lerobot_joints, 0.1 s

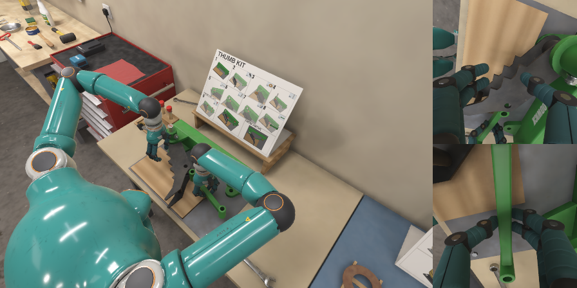R joints 104 45 -86 112 95 -79 98, 389 -50 60, 1 -3 -100, 98 -18 2, 13, tips 0 -15 145, 12 15 146, -12 14 147. L joints 106 73 -82 125 -76 82 88, 368 182 132, 0 1 -100, 97 25 0, 45, tips 0 32 145, 12 -31 147, -12 -31 147. Torso joints 472. Base. Camera 60 -404 900, 48 44 -75, 68 -73 0
{"right_j1.pos": 103.9, "right_j2.pos": 45.0, "right_j3.pos": -86.0, "right_j4.pos": 112.0, "right_j5.pos": 94.5, "right_j6.pos": -78.8, "right_j7.pos": 98.3, "right_grip.pos": 10, "right_thumb_x.pos": 0.0, "right_thumb_y.pos": -15.3, "right_thumb_z.pos": 145.0, "right_index_x.pos": 11.5, "right_index_y.pos": 14.7, "right_index_z.pos": 146.2, "right_middle_x.pos": -11.5, "right_middle_y.pos": 14.4, "right_middle_z.pos": 147.0, "left_j1.pos": 106.4, "left_j2.pos": 73.0, "left_j3.pos": -82.5, "left_j4.pos": 125.4, "left_j5.pos": -75.7, "left_j6.pos": 82.2, "left_j7.pos": 88.3, "left_grip.pos": 36, "left_thumb_x.pos": 0.0, "left_thumb_y.pos": 31.6, "left_thumb_z.pos": 145.1, "left_index_x.pos": 11.5, "left_index_y.pos": -31.0, "left_index_z.pos": 146.8, "left_middle_x.pos": -11.5, "left_middle_y.pos": -30.9, "left_middle_z.pos": 146.6, "t1.pos": 471.9, "forward.pos": 0.0, "left.pos": 0.0, "turn_left.pos": 0.0}

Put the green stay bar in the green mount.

{"right_j1.pos": 104.1, "right_j2.pos": 44.6, "right_j3.pos": -85.8, "right_j4.pos": 111.5, "right_j5.pos": 95.2, "right_j6.pos": -79.1, "right_j7.pos": 98.7, "right_grip.pos": 0, "right_thumb_x.pos": 0.0, "right_thumb_y.pos": 9.8, "right_thumb_z.pos": 132.0, "right_index_x.pos": 11.5, "right_index_y.pos": -5.4, "right_index_z.pos": 136.9, "right_middle_x.pos": -11.5, "right_middle_y.pos": -8.5, "right_middle_z.pos": 135.9, "left_j1.pos": 106.4, "left_j2.pos": 73.0, "left_j3.pos": -82.5, "left_j4.pos": 125.5, "left_j5.pos": -75.7, "left_j6.pos": 82.1, "left_j7.pos": 88.4, "left_grip.pos": 36, "left_thumb_x.pos": 0.0, "left_thumb_y.pos": 31.7, "left_thumb_z.pos": 145.1, "left_index_x.pos": 11.5, "left_index_y.pos": -30.6, "left_index_z.pos": 146.8, "left_middle_x.pos": -11.5, "left_middle_y.pos": -31.1, "left_middle_z.pos": 146.5, "t1.pos": 472.0, "forward.pos": 0.0, "left.pos": 0.1, "turn_left.pos": 0.0}
